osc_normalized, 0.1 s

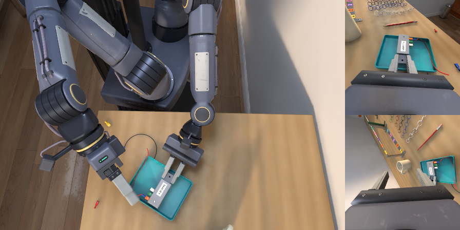R 133 -562 1103, 59 -51 -63, -54 34 -77, 79. L 204 -483 879, -26 -80 -53, -95 31 0, 21. Camera 253 -595 1661, -10 37 -92, 97 22 -2

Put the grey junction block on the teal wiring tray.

[0.000, 0.000, 0.000, 0.000, 0.000, 0.000, -0.43, 0.002, 0.001, -0.011, 0.000, 0.000, 0.000, 1.00]
